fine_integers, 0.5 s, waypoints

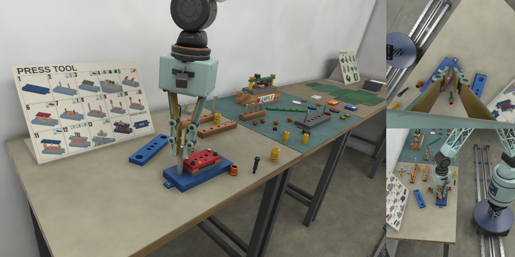R 711 80 960, 0 0 -100, 100 7 0, 14. Base. Camera 491 623 1292, 31 -85 -42, -92 -38 10
71143,7970,96011,-21412,-22984,72,1408,0,0,0

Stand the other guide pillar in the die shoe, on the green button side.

71140,7970,96417,-21385,-23007,80,2837,10,-12,2
